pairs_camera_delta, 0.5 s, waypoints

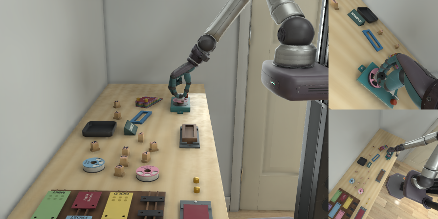R 67 -65 1604, 1 95 32, -99 5 -12, 17, tips 16 28 124, 23 59 125, 7 61 125, -10 43 56, -22 42 51. Base. Camera 516, -1 -95 -32

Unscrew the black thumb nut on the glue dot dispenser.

position x=+2 y=-1 z=+1 rotation rx=-0.9 ry=-69.5 rz=-23.4 grip=-15 thumb thumb_x=+0 thumb_y=+28 thumb_z=-10 index index_x=-1 index_y=-10 index_z=-4 middle middle_x=-1 middle_y=-12 middle_z=-5 ring ring_x=+0 ring_y=+0 ring_z=+0 little little_x=+1 little_y=-1 little_z=+1 | base forward=+0 left=+0 turn_left=+0.0
